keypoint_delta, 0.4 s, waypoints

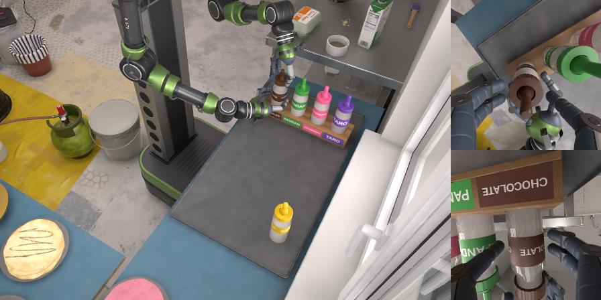R 193 1036 1055, 65 20 73, -75 0 66, 64, tips 0 -41 146, 12 40 147, -12 40 147. L 204 950 1069, 0 100 0, 40 0 -92, 59, tips 0 39 145, 12 -38 147, -12 -38 146. Base. Camera 1137, -1 79 61, 100 1 0

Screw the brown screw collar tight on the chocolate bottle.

R508503510479499517520499481t500510499i500492499m500492499 L500510500495500511505500487t500492500i500507500m500507500 B500500500
